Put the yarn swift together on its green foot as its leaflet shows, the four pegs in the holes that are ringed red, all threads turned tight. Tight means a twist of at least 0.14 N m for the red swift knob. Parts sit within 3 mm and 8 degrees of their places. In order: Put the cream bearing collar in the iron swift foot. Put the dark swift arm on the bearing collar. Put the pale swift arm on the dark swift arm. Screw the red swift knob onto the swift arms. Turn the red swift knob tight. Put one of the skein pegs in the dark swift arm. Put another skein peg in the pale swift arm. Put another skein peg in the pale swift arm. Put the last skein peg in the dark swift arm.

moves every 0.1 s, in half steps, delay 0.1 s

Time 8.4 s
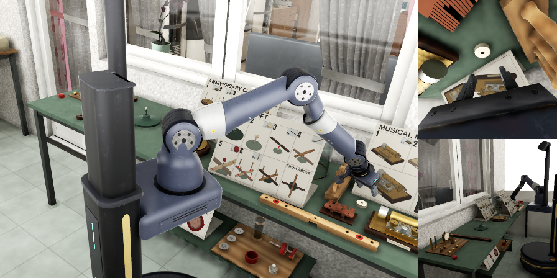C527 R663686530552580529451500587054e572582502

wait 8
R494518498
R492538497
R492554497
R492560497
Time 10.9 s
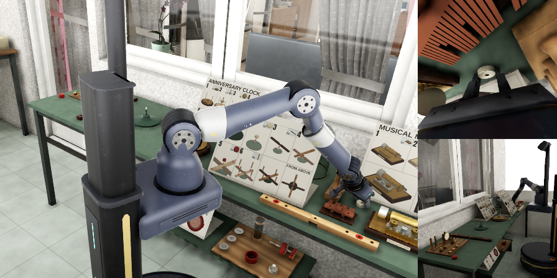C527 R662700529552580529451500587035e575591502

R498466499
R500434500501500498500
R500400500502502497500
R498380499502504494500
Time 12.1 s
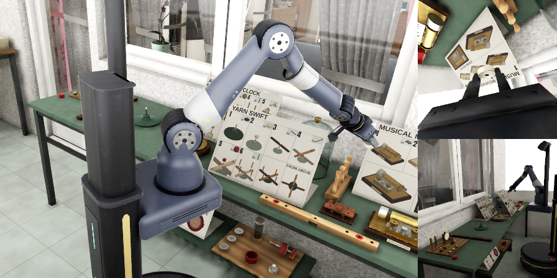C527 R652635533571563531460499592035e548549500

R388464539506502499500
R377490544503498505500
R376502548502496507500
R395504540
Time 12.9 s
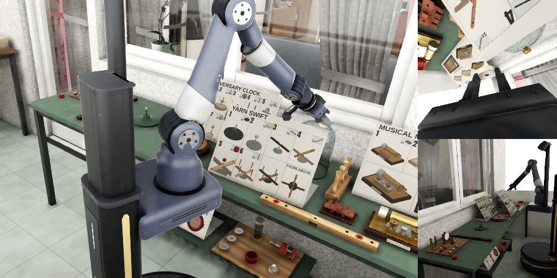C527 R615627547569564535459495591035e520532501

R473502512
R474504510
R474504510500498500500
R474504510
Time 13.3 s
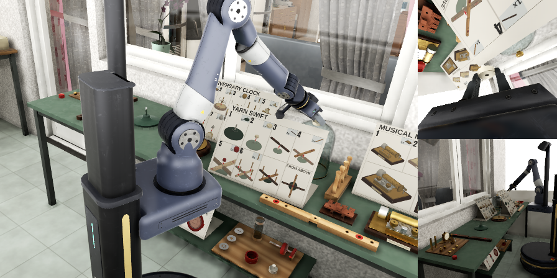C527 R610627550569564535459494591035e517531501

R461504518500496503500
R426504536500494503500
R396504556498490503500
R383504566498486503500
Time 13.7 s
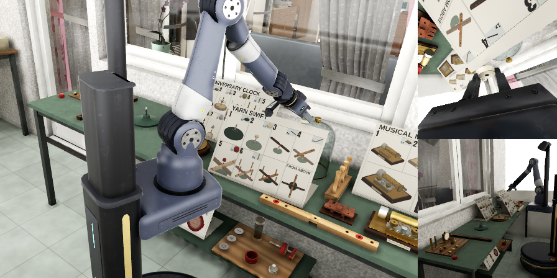C527 R598627556567564538455493589035e512529501

R385504570499484504500
R387504574499482504500
R390506576499480504500
R389506581498480503500
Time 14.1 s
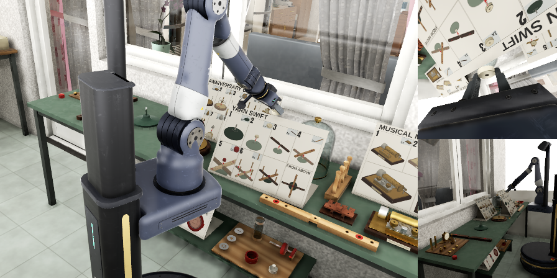C527 R573627572560566545445494583035e502527501

R392504583499480502500
R395504586500480503500
R397504590499482504500
R400504592499482504500
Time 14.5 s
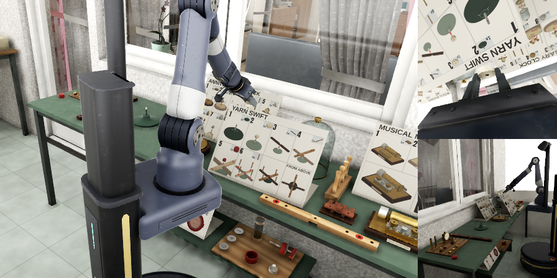C527 R550627590553567552434494575035e497527504

R403506595501484506500
R408510595501486506500
R413524592496488505500
R423556579491490505500
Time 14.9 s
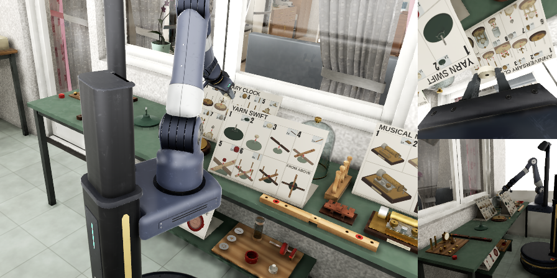C527 R529628610545570556427492568035e494530515

R434584568485494506500
R448600553484496505500
R459600539484498505500
R474576523488500503500
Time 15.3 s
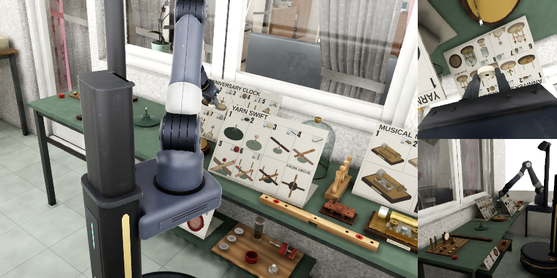C527 R515646624540577549424497565035e491539535

R483548512492500501500
R492522504
hold
hold
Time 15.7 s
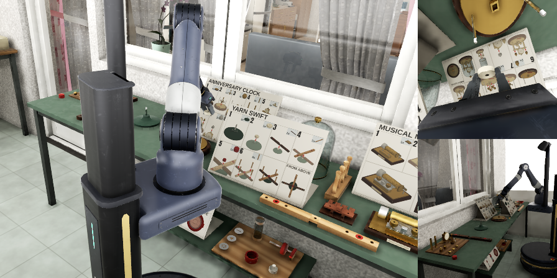C527 R512655627539580545425500566035e489546544

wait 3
R502502497
hold
hold
R501500498
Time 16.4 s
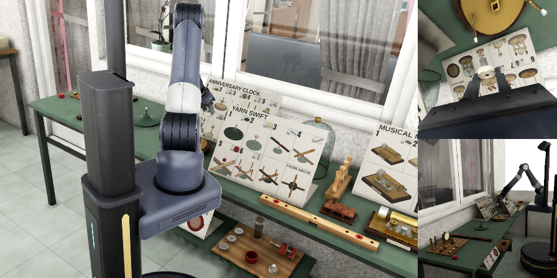C527 R513655627539580545425500566035e489546544

B499503500
B497510500
B494519500
R498502499 B492528500
B489537500
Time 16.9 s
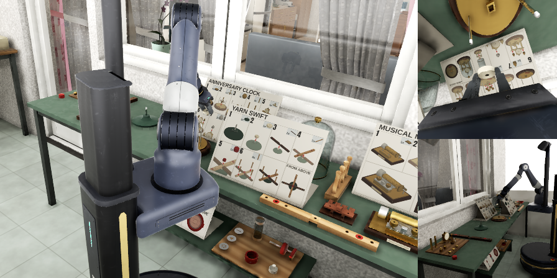C527 R509655629539580545425500566035e486546547

B487544500
B485551500
B484556500
B482560500
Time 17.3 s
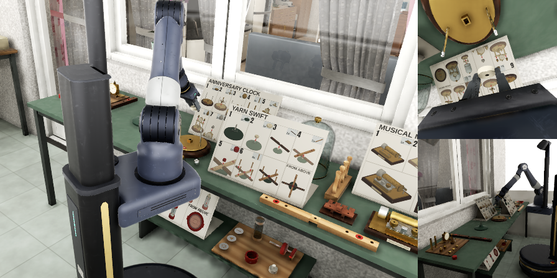C527 R494655640539580545425500566035e470546558

B481564500
B480567500
B480566500
B480566500
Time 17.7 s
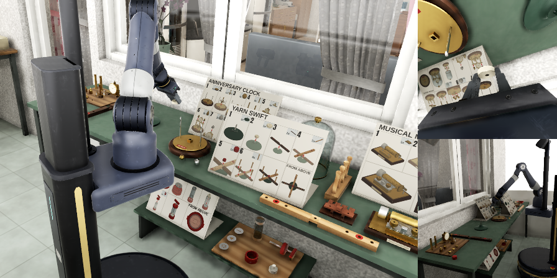C527 R470655657539580545425500566035e447546574

B481564501
B482561500
B484557500
B485551500
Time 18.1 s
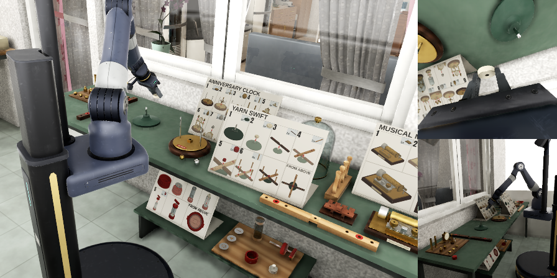C527 R446655673539580545424500566035e423546591

B487544500
B489537500
B492529500
B494520500
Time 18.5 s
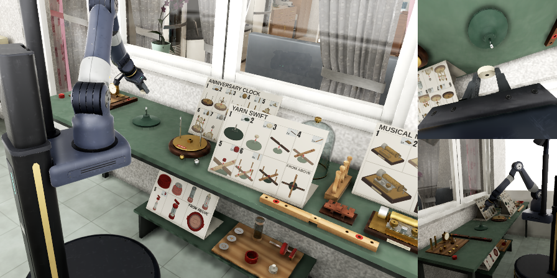C527 R430655685539580545425500566035e407546602

B497510500
hold
hold
hold
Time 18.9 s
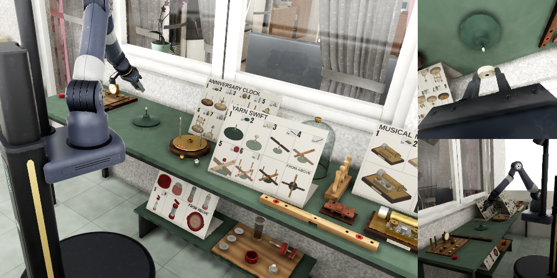C527 R425655688539580545425500566035e402546606

hold
R501522498
R506544499
R506570499
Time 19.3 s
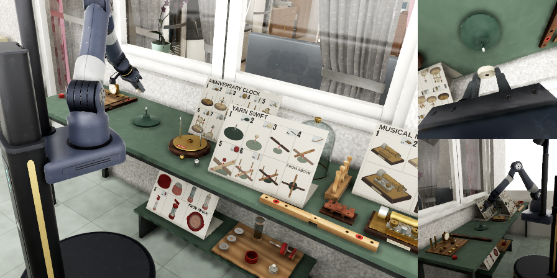C527 R425657688539580545425500566035e402546607

R503584500
R501574498
R501550498
R500524497
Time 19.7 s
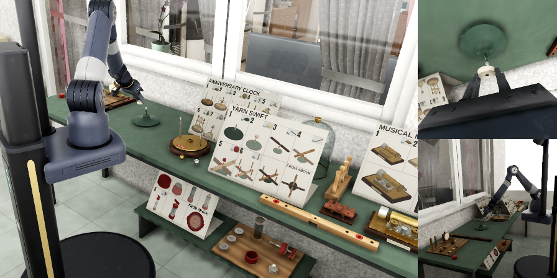C527 R426672689539580545425500566035e403555616

hold
R500500497
hold
hold
hold
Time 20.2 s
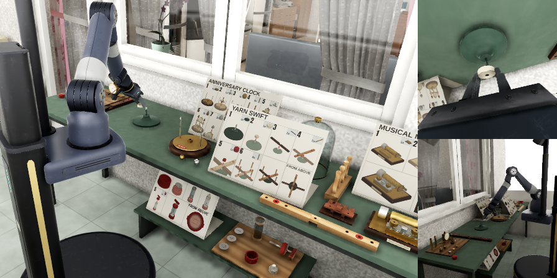C527 R426675688539580545425500566035e403557618

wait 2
R510502510
R521504522
R526506525
R523508523
R515510514
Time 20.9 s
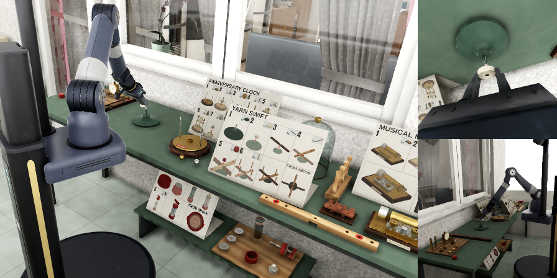C527 R430676692539580545425500566035e405559619

R506512505
R502518501
R501524498
R501520498
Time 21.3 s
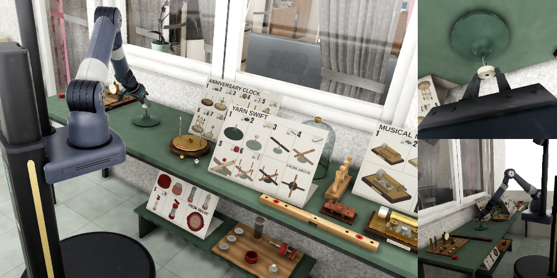C527 R432679695539580545425500566035e406562622

hold
R500502497
hold
hold
hold
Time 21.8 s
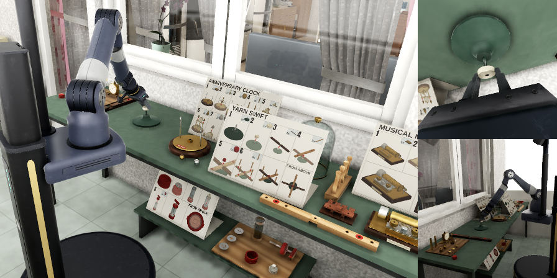C527 R432681695539580545424500566035e406564623

R500502497
R500504497
R500510497
R500520497
R500534497
R500544497
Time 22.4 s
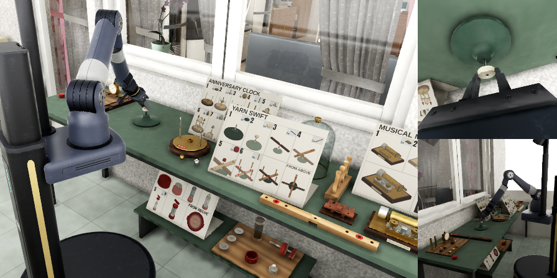C527 R432683695539580545424500566035e406565624

R500536497
R500520497500500500517
hold
hold
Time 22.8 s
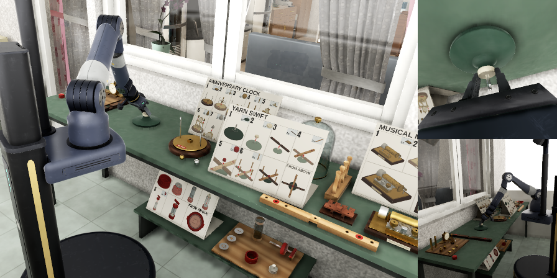C527 R432690695539580545425500566039e406570627

hold
hold
hold
R493484489
R482466481
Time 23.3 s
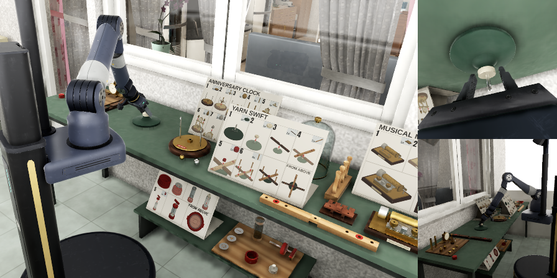C527 R432690694539580545425500566052e406571627

R459448478500498500500
R438442485500498500490
R420460518500496500500
R407490551500496500500
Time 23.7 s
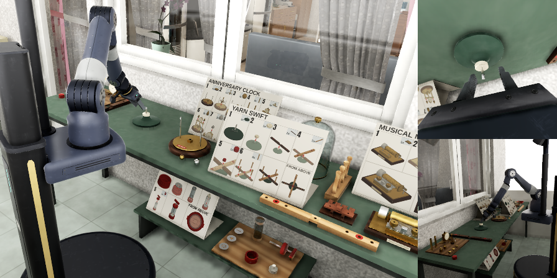C527 R421679692539580546424500565047e401562621

R402508570500496500500
R401508572500494500500
R401508572502494501500
R401508572503494500500
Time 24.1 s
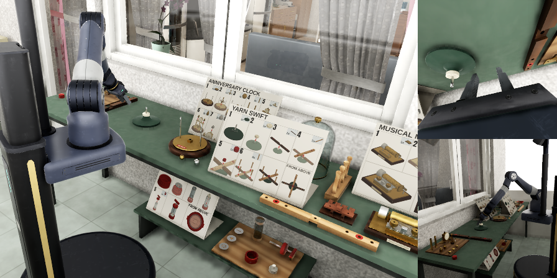C527 R400679707537580547421501562042e389568625

R403508572503494500500
R403512572500494500500
R414528562
R429546551502498501500
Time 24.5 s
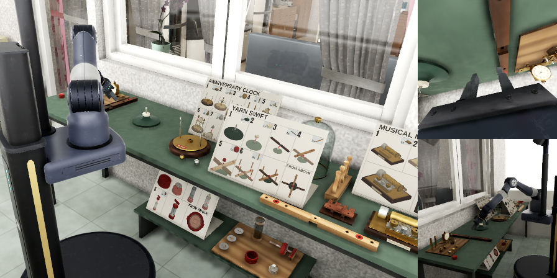C527 R379682723536580548419501559042e378582630

R458548531
R483540512
R498522503
R500510500
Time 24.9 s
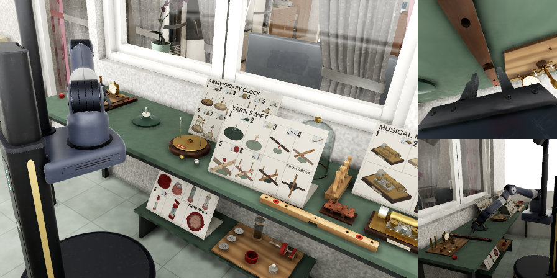C527 R371691728535580549419500558042e373597633

hold
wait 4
R500518497
R500536497
R500540497
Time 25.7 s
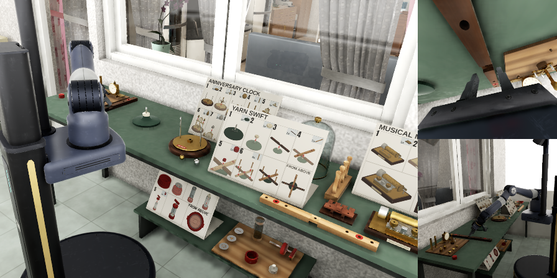C527 R371693728535580549419500558042e373599633

R501530498
R501518498500498500500
R500506500
hold
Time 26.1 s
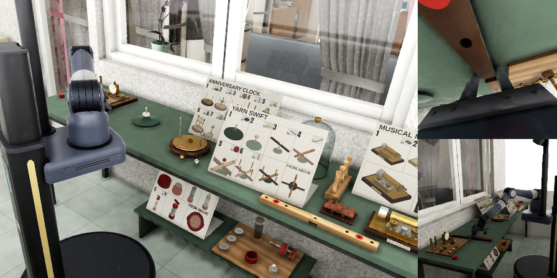C527 R371699728535580549419500558042e373604634

hold
R500500497500500500477
hold
hold
hold
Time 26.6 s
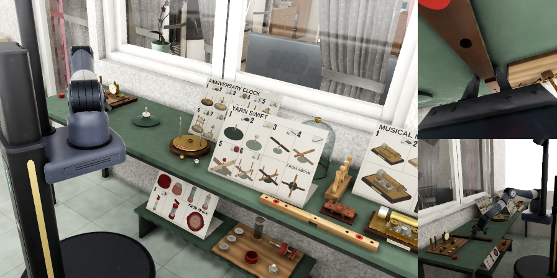C527 R370699728535580549418500558033e372605634

hold
hold
R501498498
R501478498
R504452498
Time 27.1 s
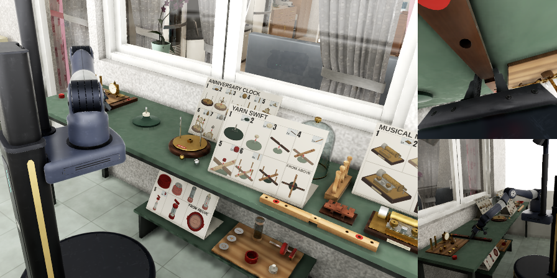C527 R370699728535580549418500558029e372604634

R515420491
R533408477
R565426457
R595460437
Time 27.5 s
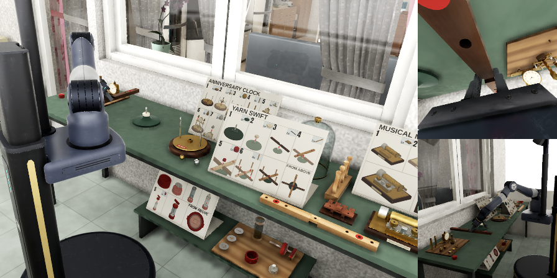C527 R375682725534580549418500557029e375590632

R604482432500494497500
R599490435499486494500
R580494446498472493500
R562494460498460493500
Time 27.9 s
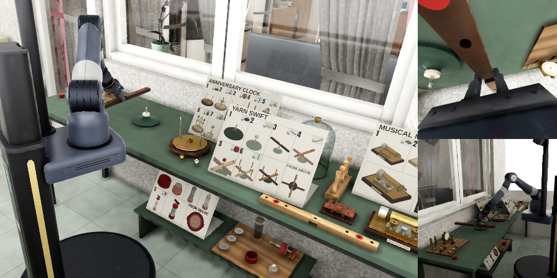C527 R397678712532579552414502551029e386571626

R550494465499454494500
R544496466498452496500
R540498468498452499500
R539496470500452500500
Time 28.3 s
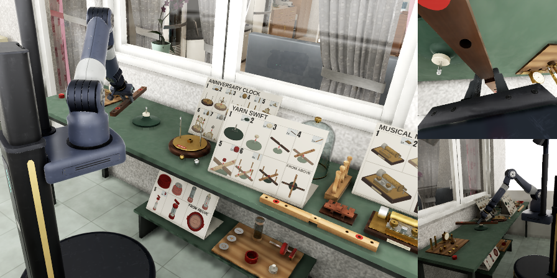C527 R407677705515579559402506517029e398563622

R539498470500450503500
R537498468500452503500
R538498464499452504500
R538496464499452504500
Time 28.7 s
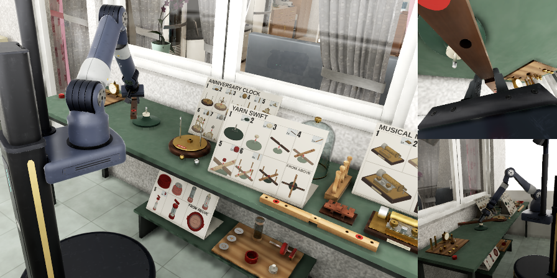C527 R415676699491579561402504480029e412560619

R541496464499450504500
R542496462499452504500
R546496460499454502500
R546496460497458500500
